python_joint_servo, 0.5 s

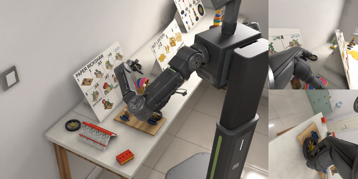R joints 49 -3 -104 98 28 -47 -9, 241 233 814, 38 19 -90, -45 89 0, 10, tips 12 23 104, 13 56 105, 5 37 62, -9 33 56, -18 33 49. L joints -6 56 -2 115 96 -43 13, 451 226 971, -3 -77 -63, -99 13 -11, 81, tips 13 10 103, 18 -89 104, 3 -90 105, -11 -90 102, -24 -88 86. Torso joints 761. Base. Camera -810 1108 1984, 66 -45 -60, -56 -83 0
right.servo_j([0.858, -0.055, -1.823, 1.716, 0.488, -0.815, -0.151])
right.gripper.move(0.010)
right.move_thumb(0.012, 0.023, 0.104)
right.move_index(0.013, 0.056, 0.105)
right.move_middle(0.005, 0.037, 0.062)
right.move_ring(-0.009, 0.033, 0.056)
right.move_little(-0.018, 0.033, 0.049)
left.servo_j([-0.104, 0.982, -0.034, 2.003, 1.671, -0.752, 0.234])
left.gripper.move(0.081)
left.move_thumb(0.013, 0.010, 0.103)
left.move_index(0.018, -0.089, 0.104)
left.move_middle(0.003, -0.090, 0.105)
left.move_ring(-0.011, -0.090, 0.102)
left.move_little(-0.024, -0.088, 0.086)
torso.move(0.761)
base.move(0.000, 0.000, 0.000)

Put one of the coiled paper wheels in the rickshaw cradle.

right.servo_j([0.820, -0.046, -1.809, 1.689, 0.476, -0.803, -0.191])
right.move_index(0.012, 0.056, 0.105)
right.move_ring(-0.009, 0.033, 0.055)
right.move_little(-0.017, 0.033, 0.050)
left.servo_j([-0.104, 0.980, -0.035, 2.001, 1.672, -0.752, 0.232])
left.move_middle(0.003, -0.089, 0.105)
